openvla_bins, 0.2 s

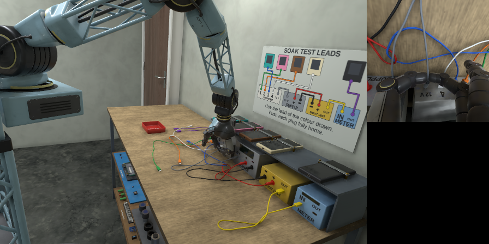R 173 136 1056, 3 85 53, -50 -45 74, 0, tips 0 -12 157, 30 95 177, 0 9 160, -30 96 176. Base. Camera 489, 7 -95 -32

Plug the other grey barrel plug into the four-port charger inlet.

126 129 127 128 128 128 0 128 128 128 128 128 128 128 128 128 128 128 128 128 128 128
